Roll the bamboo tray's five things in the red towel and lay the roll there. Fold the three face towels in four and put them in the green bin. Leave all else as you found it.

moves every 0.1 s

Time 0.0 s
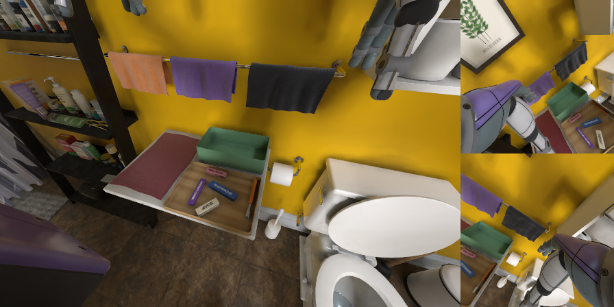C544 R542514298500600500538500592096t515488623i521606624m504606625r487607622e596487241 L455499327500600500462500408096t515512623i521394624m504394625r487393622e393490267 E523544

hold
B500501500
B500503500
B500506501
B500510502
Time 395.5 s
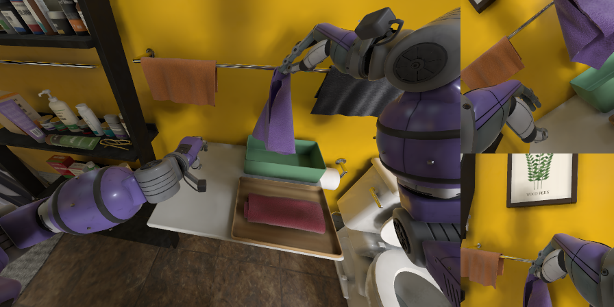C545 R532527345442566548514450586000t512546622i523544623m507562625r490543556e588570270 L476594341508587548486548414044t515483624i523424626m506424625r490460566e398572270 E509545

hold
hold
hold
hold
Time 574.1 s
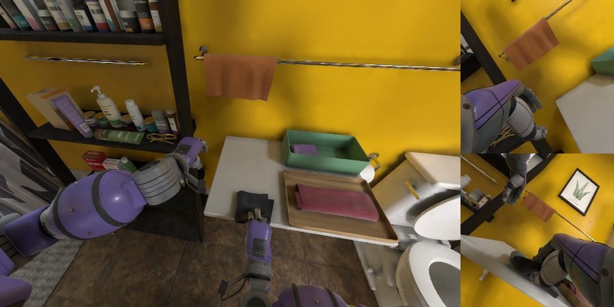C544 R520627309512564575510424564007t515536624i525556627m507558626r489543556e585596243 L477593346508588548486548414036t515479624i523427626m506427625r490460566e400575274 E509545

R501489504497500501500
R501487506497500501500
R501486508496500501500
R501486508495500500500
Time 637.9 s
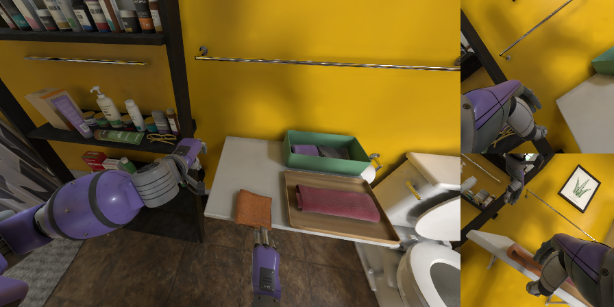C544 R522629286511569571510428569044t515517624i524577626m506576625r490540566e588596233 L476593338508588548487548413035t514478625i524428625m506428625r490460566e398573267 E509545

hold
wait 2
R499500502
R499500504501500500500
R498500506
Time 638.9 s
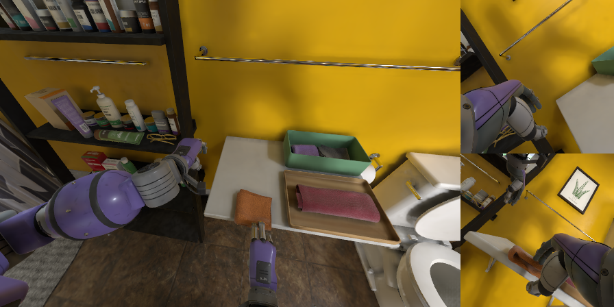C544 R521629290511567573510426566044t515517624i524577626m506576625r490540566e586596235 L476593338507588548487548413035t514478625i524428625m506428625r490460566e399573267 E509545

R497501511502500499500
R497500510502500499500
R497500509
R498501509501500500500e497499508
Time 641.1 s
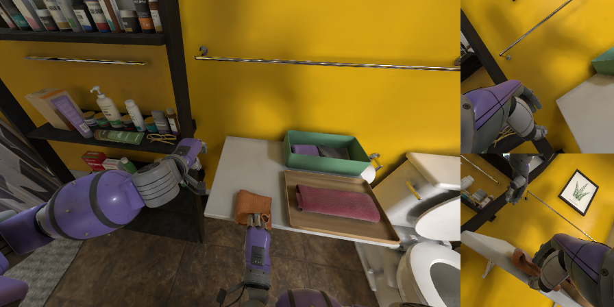C544 R519630299512564576510423563025t515527625i524567626m506567625r490540566e583597239 L476593338507588548487548413035t514478625i524428625m506428625r490460566e399573267 E509545

Rt500505500i500493499m500495500
Rt500505500i500492499m500495500
Rt500505500i499492499m500495500
Rt500505500i499493500m500494500
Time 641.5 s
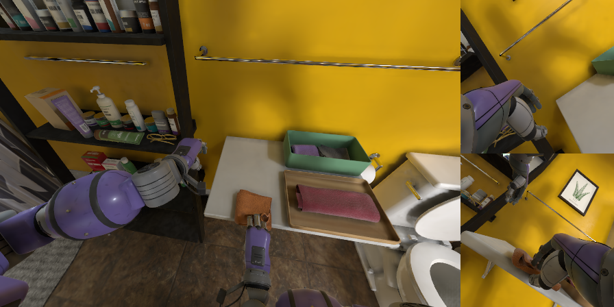C544 R519630299512564576510423563016t515531625i525561626m506562626r490540566e583596239 L476593338507588548487548413035t514478625i524428625m506428625r490460566e399573267 E509545

Rt500506499i499492499m500494499
Rt500507499i499491499m500493499
Rt500506499i499495498m500492498
Rt500503499i499494498m500497498
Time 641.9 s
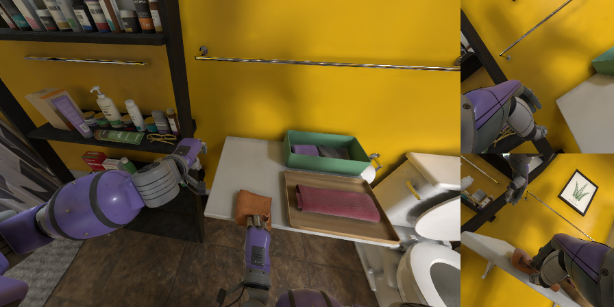C544 R519630299512564576510423563012t515532625i524559627m507559627r490540566e583597239 L476593338507588548487548413035t514478625i524428625m506428625r490460566e399573267 E509545

Rt501511497i498490497m499493497r500500499
Rt501517494i498487496m499491495r500500497
Rt502521493i497486495m499488495
R501501501r500500497
R501501502r500500497
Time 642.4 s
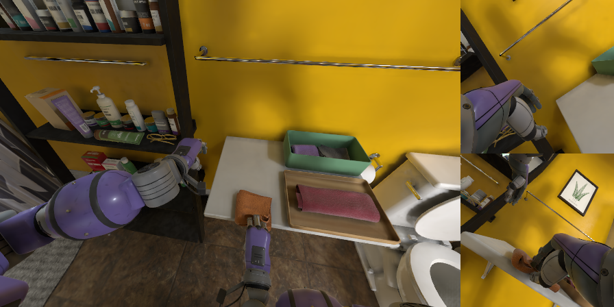C544 R519630299512564576510423563007t515536624i525557627m507559626r490540563e584596239 L476593338507588548487548413035t514478625i524428625m506428625r490460566e399573267 E509545

hold
R501502503r500501497
R501502503r500501497
R501502503
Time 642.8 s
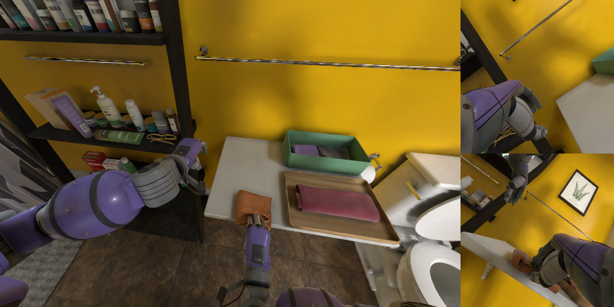C544 R520630300511564576510423563007t515536624i525557627m507558626r490541559e584596240 L476593338507588548487548413035t514478625i524428625m506428625r490460566e399573267 E509545

R501502503r500501498
Rr500501498
hold
Rr500501499
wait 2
Rr500501500
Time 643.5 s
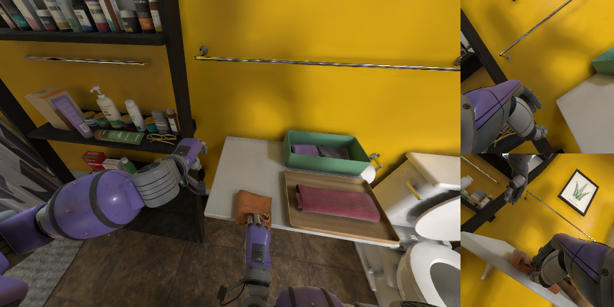C544 R520630300511564576510423563007t515536624i525557627m507558626r490543556e584596240 L476593338507588548487548413035t514478625i524428625m506428625r490460566e399573267 E509545

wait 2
Rt502519493i497486495
R501501501
R501500501
R500499501
R500497501
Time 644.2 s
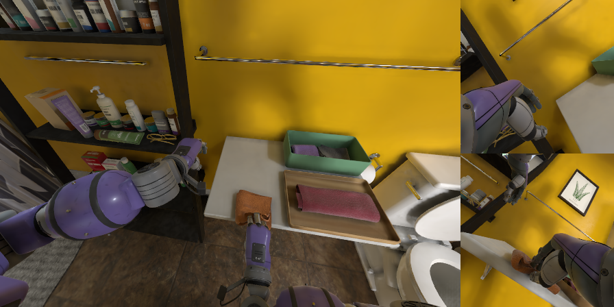C544 R520629300512564576509423563006t515536624i525556627m507558626r490543556e584596240 L476593338507588548487548413035t514478625i524428625m506428625r490460566e399573267 E509545

R500496502
R501495502499500500500
R501493503
R501491504498500500500
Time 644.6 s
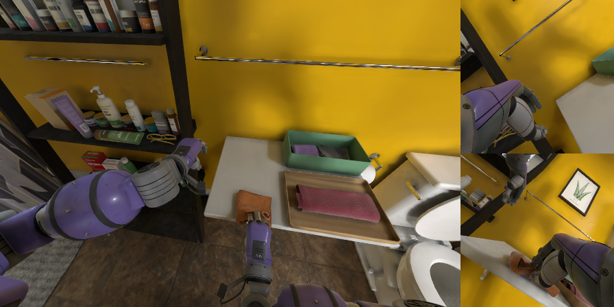C544 R520626301512565575509424564006t515536624i525555626m507558626r490543556e585595240 L476593338507588548487548413035t514478625i524428625m506428625r490460566e399573267 E509545

R501490504497500501500
R501491504497500501500
R500491504e503495506
R500492504498500500500
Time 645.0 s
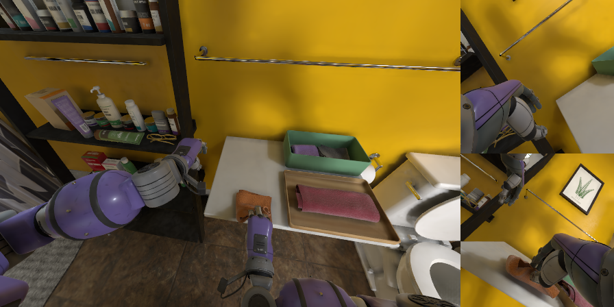C544 R520623303511568573510426567006t515536624i525555626m507557626r490543556e586594242 L476593338507588548487548413035t514478625i524428625m506428625r490460566e399573267 E509545

R500493503498500500500
R500495502
R500497501499500500500
hold
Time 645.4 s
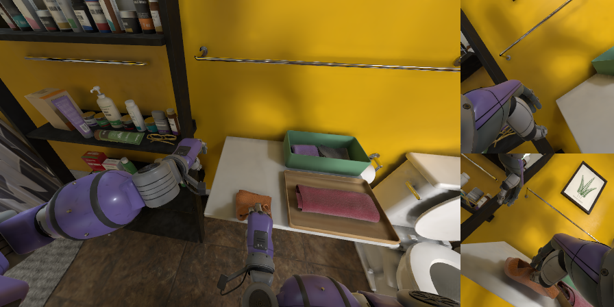C544 R520621303511570571510428569006t515536624i525555626m507557626r490543556e587593243 L476594338507588548487548413035t514478625i524428625m506428625r490460566e399573267 E509545

hold
R500500500
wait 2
R500499501
R501497503499500500500
R501494505498500501500
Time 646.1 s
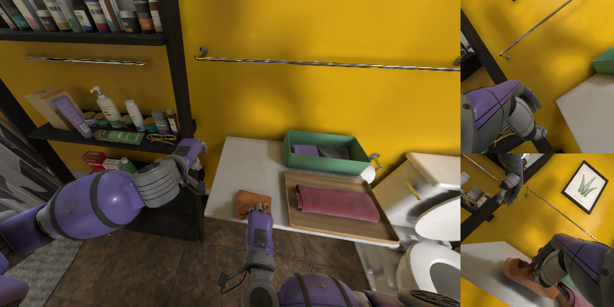C544 R520621304511570571510429569006t515536624i525555626m507557626r490543556e587593243 L476594338507588548487548413035t514478625i524428625m506428625r490460566e399573267 E509545

R501491506497500501500
R501488508496500501500
R502485510495499501500
R502485512494499500500
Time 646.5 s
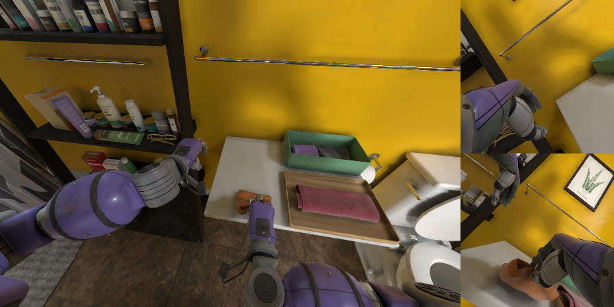C544 R521615308509575566511434574005t515536624i525555626m507557626r490543556e588591245 L476594338507588548487548413035t514478625i524428625m506428625r490460566e399573267 E509545

R502484512494499500500e504491513
R502483513495498501500
R502483514495497501500m499490495
R503483516494495501500
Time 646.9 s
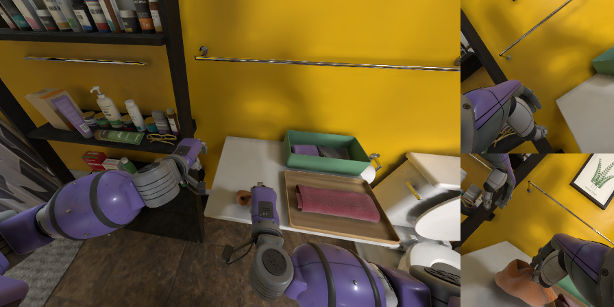C544 R521609313507580560509440579005t516535624i525555626m507557626r490543556e591587250 L476593338507588548487548413035t514478625i524428625m506428625r490460566e399573267 E509545

R503482516494493501500
R503481517494492500500t501520493
R502481517495491500500e515477512
R502482516496490500500
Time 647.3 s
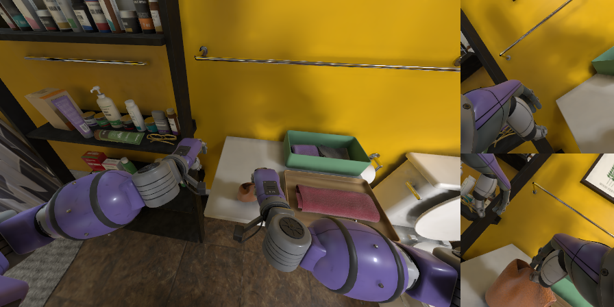C544 R522601320499585553499447585005t516535625i525555626m507556625r490543556e596579255 L476593338507588548487548413035t514478625i524428625m506428625r490460566e399573267 E509545

R503483515496489500500
R502485512497487500500
R502485511498486500500
R502486510499484500500
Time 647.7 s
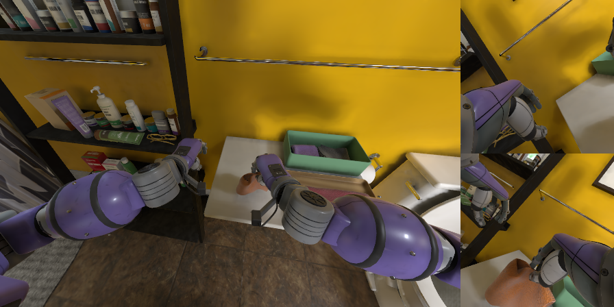C544 R523595325490587549482450585005t517535625i525555626m507556625r490543556e603569256 L476594338507588548487548413035t514478625i524428625m506428625r490460566e399573267 E509545

R502487509500484500500
R502488509500484500500
R502488509500483500500
R502488509500483501500e514473498
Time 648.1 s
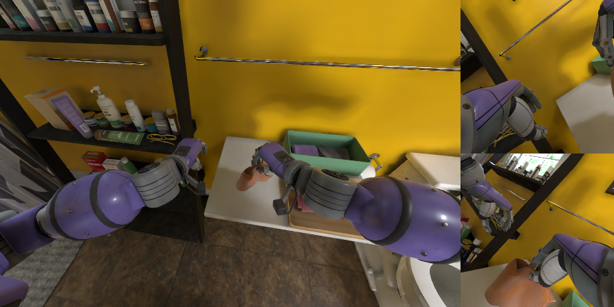C544 R523590329479587545462450578005t517535625i525555626m507556625r490543556e610560255 L476594338507588548487548413035t514478625i524428625m506428625r490460566e399573267 E509545

R502488508500483501500
R502488508500483500500
R501488508500483500500
R501489508500483500500
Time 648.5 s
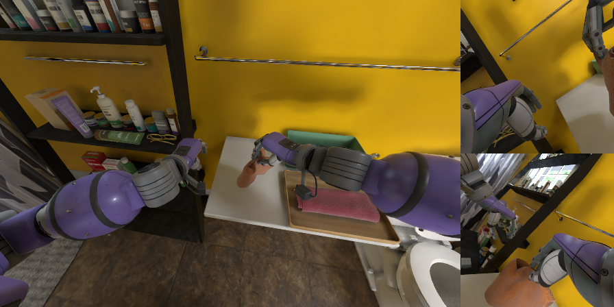C544 R523584332469587539445450567005t518535625i525555626m507555625r490543556e614548256 L476593338507588548487548413035t514478625i524428625m506428625r490460566e399573267 E509545

R500490507500483501500
R499492506500484501500
R499493505500485501500
R500493505500485501500
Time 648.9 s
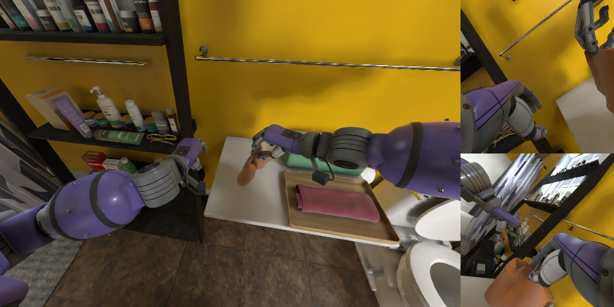C544 R522581334459586531432449552005t519535625i525555626m507555625r490543556e612529261 L476593338507588548487548413035t514478625i524428625m506428625r490460566e399573267 E509545

R502493506501485502500e473438523
R503493506501484501500e472457520 L499500500
R501495504500483501500e476475517
R500495504500483500500e480487515
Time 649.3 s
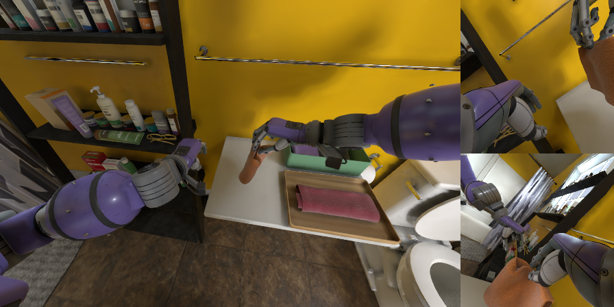C544 R523578336451584522423446534005t519535625i525555626m507555625r490543556e601510270 L476593338507588548487548413035t514478625i524428625m506428625r490460566e398573267 E509545

R499495504500484501500e484497514
R500496503500486501500e488503512
R500496503500488501500t498521492e492506509
R499497502500491500500e495506506
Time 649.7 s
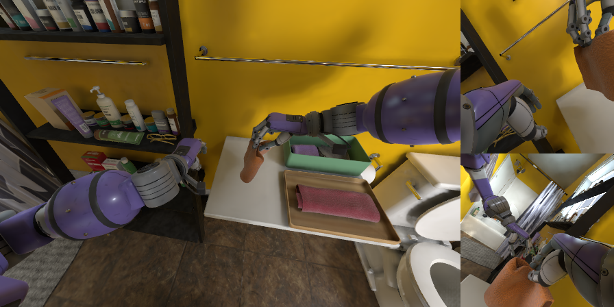C544 R523576337447584512418446518005t520535625i525555626m507555625r490543556e596510274 L476593338507588548487548413035t514478625i524428625m506428625r490460566e398573267 E509545

R499498501500494500500
R499499501
hold
hold
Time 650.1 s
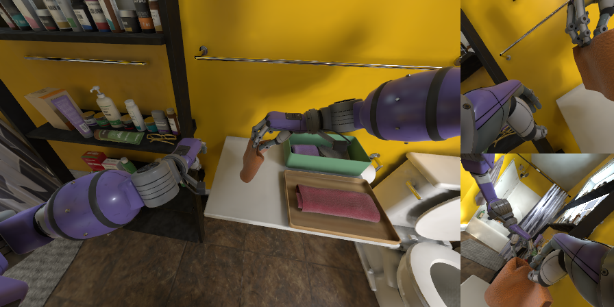C544 R522576337447584510417446515005t520535625i525555626m507555625r490543556e595511276 L476593338507588548487548413035t514478625i524428625m506428625r490460566e398573267 E509545

hold
hold
hold
hold
hold
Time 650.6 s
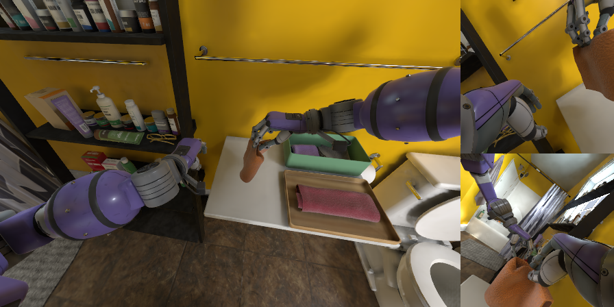C544 R522576337447584510417446515005t520535625i525555626m507555625r490543556e595511276 L476593338507588548487548413035t514478625i524428625m506428625r490460566e398573267 E509545

hold
hold
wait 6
B501498500
B504495500
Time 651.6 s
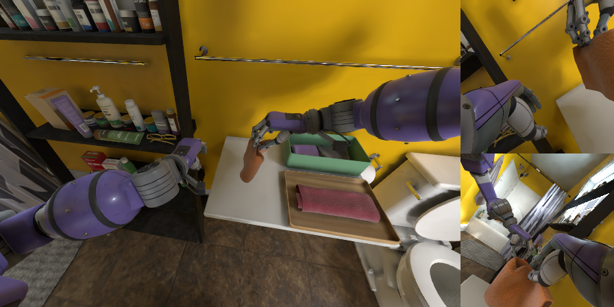C544 R522576337447584510417446515005t520535625i525555626m507555625r490543556e595511276 L476593338507588548487548413035t514478625i524428625m506428625r490460566e399573267 E509545

B507490500
B511484500
B514479500
B517475500
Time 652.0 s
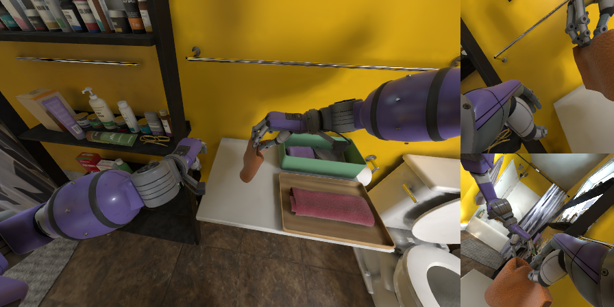C544 R522574336447584511418446516005t520535625i525555626m507555625r490543556e595509274 L476591338508588548486548414035t514478625i524428625m506428625r490460566e398572267 E509545

B519471500
B522468500
B523466500
B525464500
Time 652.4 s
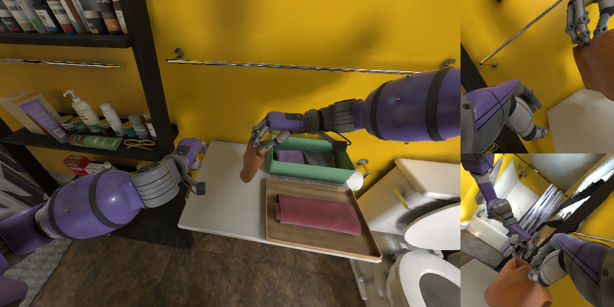C545 R521576336447584511418446516005t520535625i525555626m507555625r490543556e593511273 L475593337508588548486548414035t514478625i524428625m506428625r490460566e396574267 E509545

B526463500
B526462500
R500500500 B526461500
B525463500
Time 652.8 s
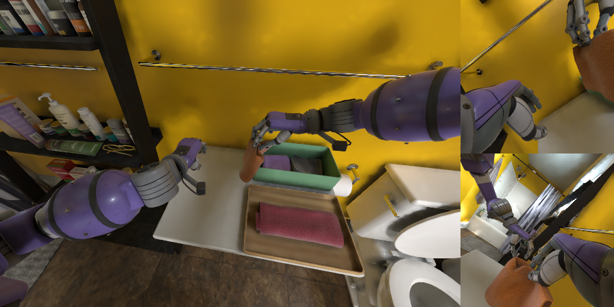C544 R525576339447584511418446516005t520535625i525555626m507555625r490543556e595511276 L478593340508588548487548413035t514478625i524428625m506428625r490460566e398574269 E509545

B524466500
B522468500
B519471499
B517474499
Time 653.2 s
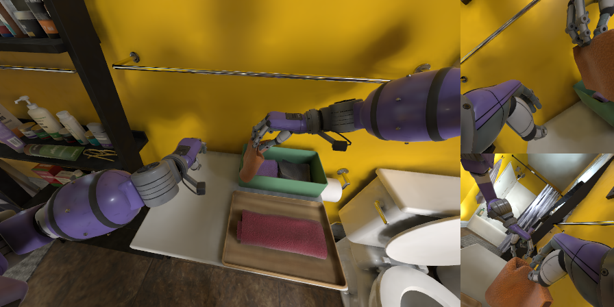C544 R523576338447584511418446516005t520535625i525555626m507555625r490543556e594511275 L477594340508588548486548414035t514478625i524428625m506428625r490460566e397574269 E509545

B515479500
B512483501
B508488500
B504494500
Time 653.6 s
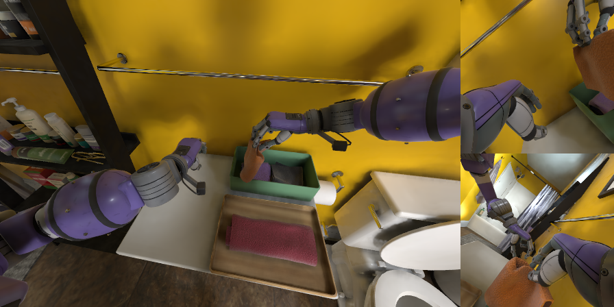C545 R521576336447584511418446516005t520535625i525555626m507555625r490543556e593511273 L475593338508588548486548414035t514478625i524428625m506428625r490460566e396573267 E509545

hold
hold
hold
hold
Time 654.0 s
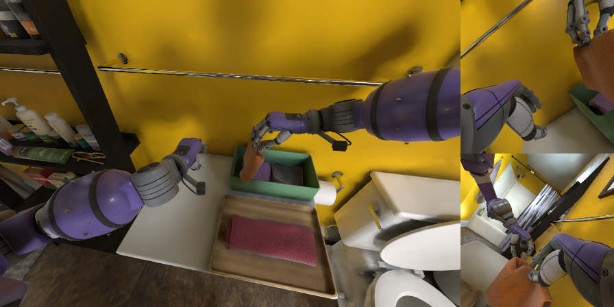C545 R521576336447584511418446516005t520535625i525555626m507555625r490543556e593511274 L474593338508588548486548414035t514478625i524428625m506428625r490460566e396573268 E509545

hold
hold
hold
hold
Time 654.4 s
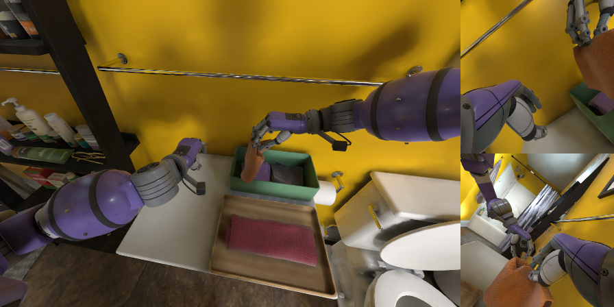C545 R521576336447584511418446516005t520535625i525555626m507555625r490543556e593511274 L474593338508588548486548414035t514478625i524428625m506428625r490460566e396573268 E509545

hold
hold
hold
hold
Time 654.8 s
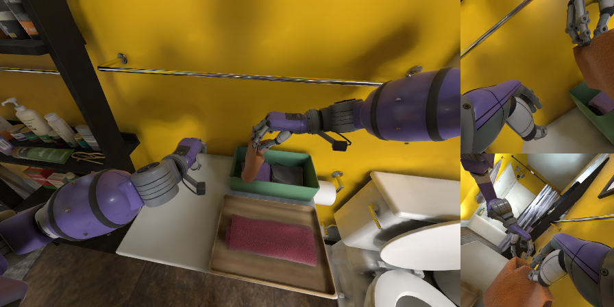C545 R521576336447584511418446516005t520535625i525555626m507555625r490543556e593511274 L474593338508588548486548414035t514478625i524428625m506428625r490460566e396573268 E509545

hold
hold
hold
hold
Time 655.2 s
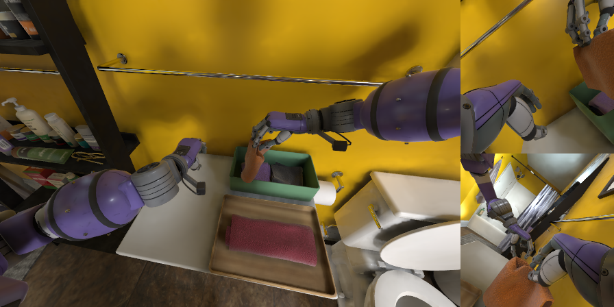C545 R521576336447584511418446516005t520535625i525555626m507555625r490543556e593511274 L474593338508588548486548414035t514478625i524428625m506428625r490460566e396573268 E509545

hold
hold
hold
hold
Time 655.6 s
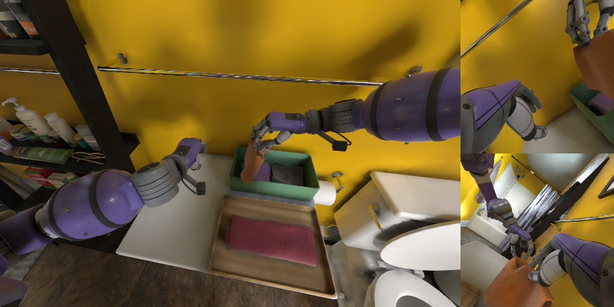C545 R521576336447584511418446516005t520535625i525555626m507555625r490543556e593511274 L474593338508588548486548414035t514478625i524428625m506428625r490460566e396573268 E509545

hold
hold
hold
hold
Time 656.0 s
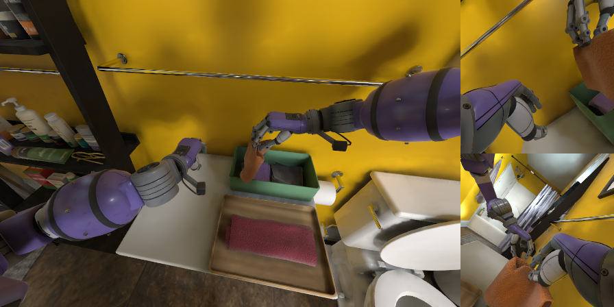C545 R521576336447584511418446516005t520535625i525555626m507555625r490543556e593511274 L474593338508588548486548414035t514478625i524428625m506428625r490460566e396573268 E509545

hold
hold
hold
hold
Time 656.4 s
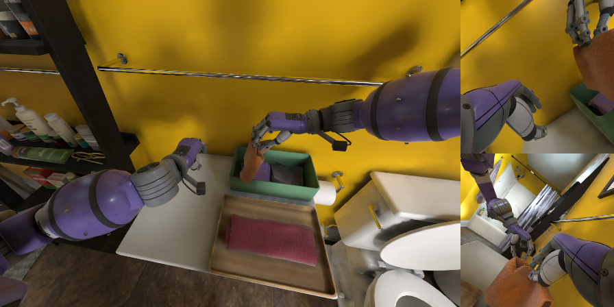C545 R521576336447584511418446516005t520535625i525555626m507555625r490543556e593511274 L474593338508588548486548414035t514478625i524428625m506428625r490460566e396573268 E509545

hold
hold
hold
hold
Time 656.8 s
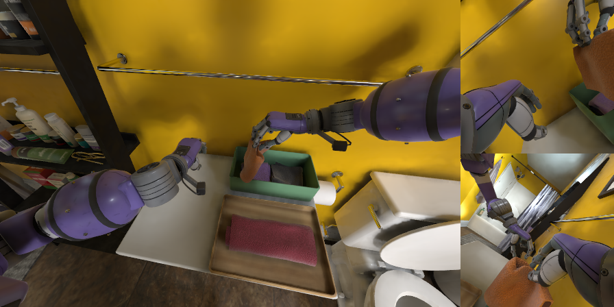C545 R521576336447584511418446516005t520535625i525555626m507555625r490543556e593511274 L474593338508588548486548414035t514478625i524428625m506428625r490460566e396573268 E509545

hold
hold
hold
hold
hold
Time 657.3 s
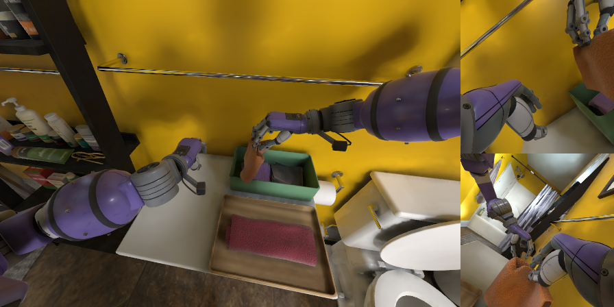C545 R521576336447584511418446516005t520535625i525555626m507555625r490543556e593511274 L474593338508588548486548414035t514478625i524428625m506428625r490460566e396573268 E509545

R500501502
R500502504e500506502
R500503507500499500500e499510504
R501505510e496510506
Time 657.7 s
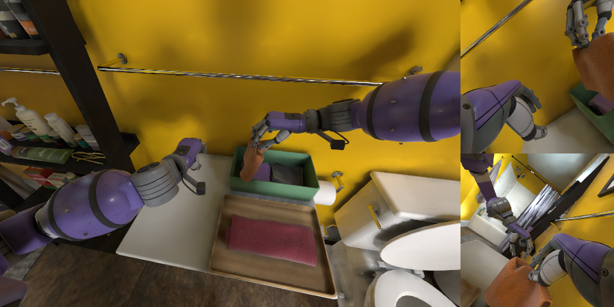C545 R521576338447584511418446516005t520535625i525555626m507555625r490543556e593513274 L474593338508588548486548414035t514478625i524428625m506428625r490460566e396573268 E509545

R500506513500498500500e494513509
R500508515e492518510
R500509515500499500500e493519509
R500511513500499500500e493519508
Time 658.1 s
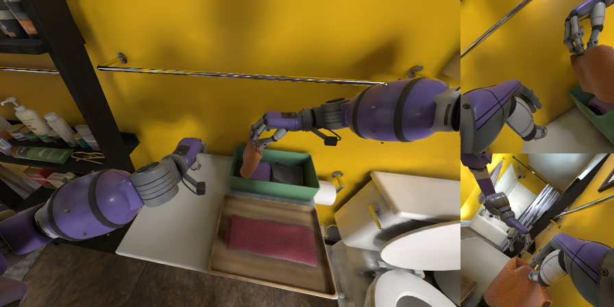C545 R521580343447584509417446514005t520535625i525555626m507555625r490543556e590519278 L474593337508588548486548414035t514478625i524428625m506428625r490460566e396573268 E509545

R500511510e495517505
R499514507500500499500e496518505
R500516504500500498500e497514503
R500516503500500498500
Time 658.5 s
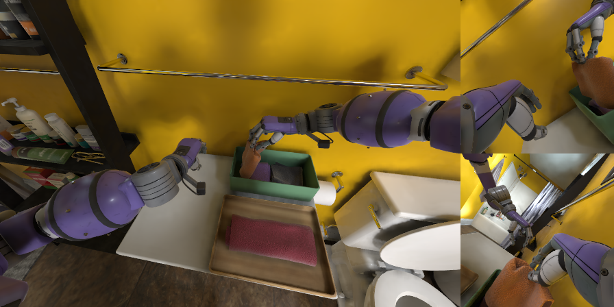C545 R521586347448585509416447514005t520535625i525555626m507554625r490543556e588527280 L474593338508588548486548414035t514478625i524428625m506428625r490460566e396573268 E509545

R500516502500500498500
R500516502
R501515501500500498500
R503513501
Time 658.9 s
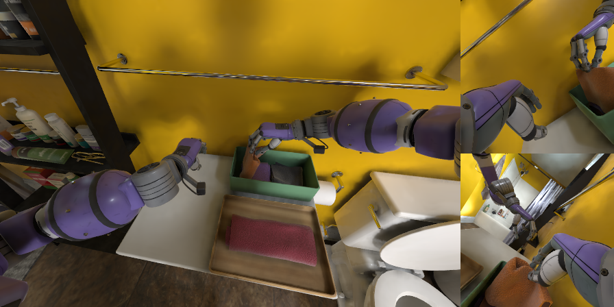C545 R521592348450586508415449514005t520535625i525555626m507554625r490543556e586531282 L474593338508588548486548414035t514478625i524428625m506428625r490460566e396573268 E509545

R505510500500500499500
R507509499500500499500
R510508499500500499500e504508498
R511507499500500499500e506509496
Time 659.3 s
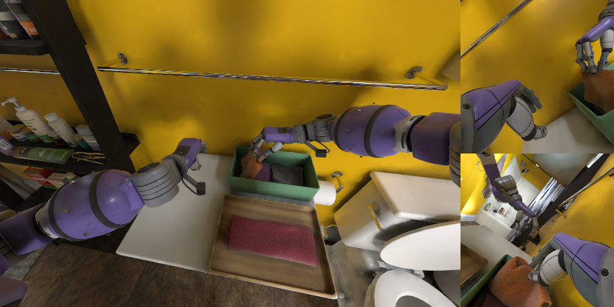C545 R525597347451587508414451514005t520535625i525555626m507554625r490543556e586533281 L474593338508588548486548414035t514478625i524428625m506428625r490460566e396573268 E509545

R511507498
R511506498500500499500
R511506498
R512506499499500499500
